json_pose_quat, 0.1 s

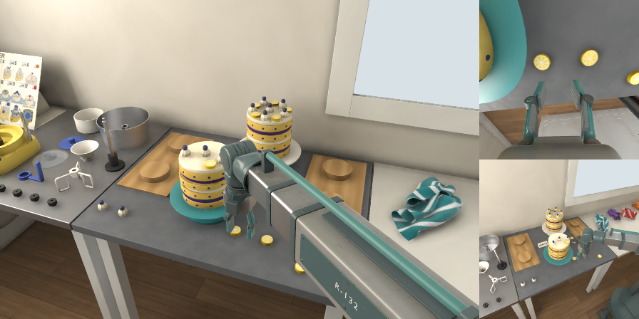R 482 -413 835, 0 0 -100, -99 10 0, 46. Base. Camera 240 240 1523, 29 -78 -56, -94 -34 -1
{"arm": {"position": [0.482, -0.413, 0.835], "rotation": [0.001, 0.671, -0.742, -0.001], "gripper": 0.046}, "base": [0.000, 0.000, 0.000]}

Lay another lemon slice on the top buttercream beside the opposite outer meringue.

{"arm": {"position": [0.490, -0.423, 0.835], "rotation": [0.001, 0.709, -0.706, -0.001]}}
